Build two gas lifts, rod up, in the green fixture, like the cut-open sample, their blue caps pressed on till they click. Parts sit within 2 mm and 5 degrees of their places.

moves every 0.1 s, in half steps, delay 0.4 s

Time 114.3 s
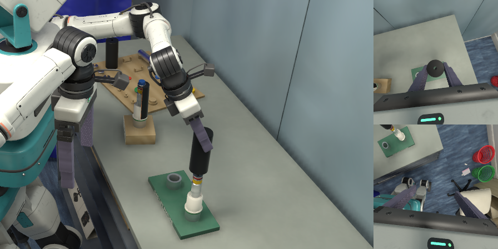C534 R457681471500600500489500401128e415647419 L527707535543589514531500405050e483655599

L498562499
L497554500
L499538502
L500526500
L500520500
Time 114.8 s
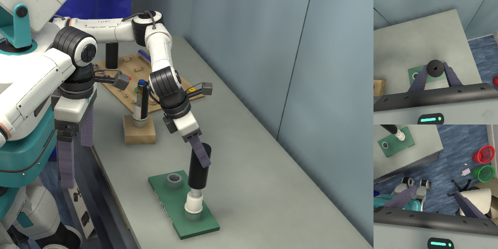C534 R457681471500600500489500401128e415647419 L527724536543589514531500405050e485664600

L498520499
L500520500
L500518500
L500526500
L500536500
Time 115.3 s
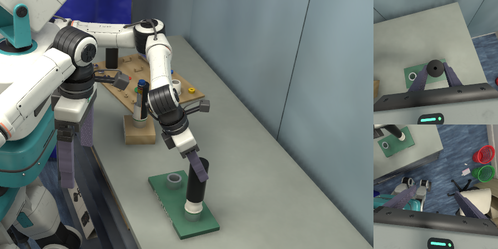C534 R457681471500600500489500401128e415647419 L527733536543589514531500405050e486669600

L500542500
L499542502
L499536502
hold
hold
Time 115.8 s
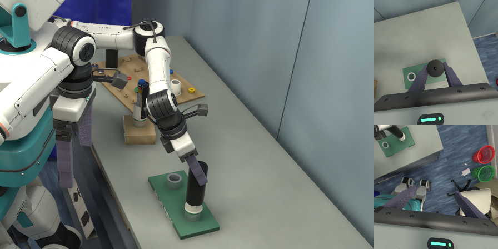C534 R457681471500600500489500401128e415647419 L527736535544588514531499405050e486670600

hold
L499530502
L499540502
L499544502
L499540502
L499534502
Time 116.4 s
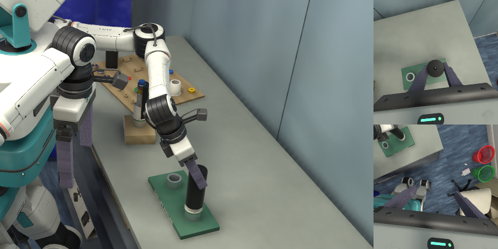C534 R457681471500600500489500401128e415647419 L527738535545588514531499405050e486671600

hold
hold
L499522502
L499512502
L499506502
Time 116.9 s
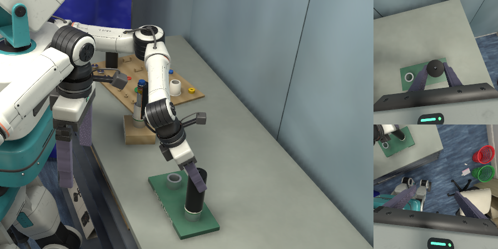C534 R457681471500600500489500401128e415647419 L527741535545588514531499405050e486673600

L499502502500500503514
hold
hold
hold
hold
hold
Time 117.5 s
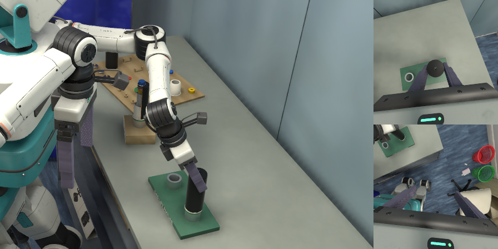C534 R457681471500600500489500401128e415647419 L527741536544589514531499405050e486673600

L498480499
L499458502500502500500
L497432510500504500500
L492414522500506500500
L483422556502510501500
L475444588502512501500
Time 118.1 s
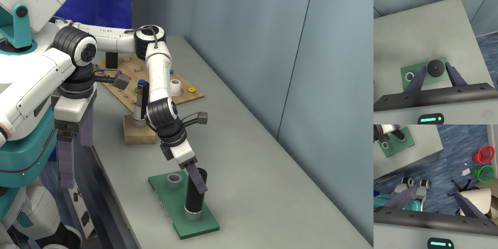C534 R457681471500600500489500401128e415647419 L527738536544589514531500405064e486670601

L476470609499514502500
L479490622500514500497e470496635
L482500627502516501500e456504637
L485504627502518501500e440512637
L488506626502518501500
